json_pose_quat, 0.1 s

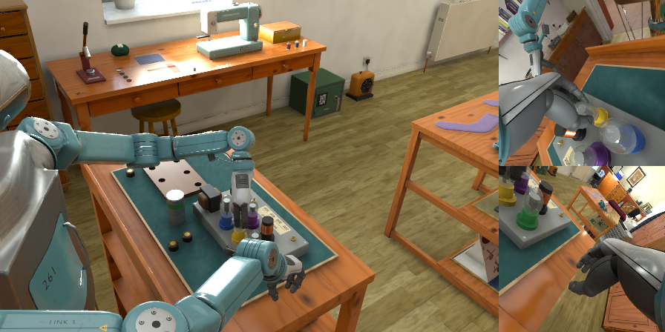R 581 60 103, 0 0 -100, 81 58 0, 32, tips 15 23 125, 21 70 126, 4 70 126. L 491 292 130, 0 0 -100, -3 100 0, 27, tips 14 -24 124, 21 -65 125, 4 -67 124. Base. Camera 420 -603 915, 9 82 -56, 100 -9 3
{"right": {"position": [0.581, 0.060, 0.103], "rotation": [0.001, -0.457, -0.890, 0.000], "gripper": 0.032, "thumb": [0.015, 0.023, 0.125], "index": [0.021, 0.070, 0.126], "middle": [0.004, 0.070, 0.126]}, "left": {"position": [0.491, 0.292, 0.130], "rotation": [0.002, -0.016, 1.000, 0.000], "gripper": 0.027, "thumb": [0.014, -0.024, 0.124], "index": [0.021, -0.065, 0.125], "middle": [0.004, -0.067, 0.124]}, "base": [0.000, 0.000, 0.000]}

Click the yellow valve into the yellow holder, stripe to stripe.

{"right": {"position": [0.581, 0.060, 0.104], "index": [0.021, 0.071, 0.125], "middle": [0.004, 0.070, 0.125]}, "left": {"position": [0.490, 0.291, 0.133], "rotation": [-0.001, -0.015, 1.000, 0.000], "gripper": 0.012, "thumb": [0.017, -0.056, 0.113], "index": [0.020, -0.045, 0.118], "middle": [0.005, -0.058, 0.121]}}
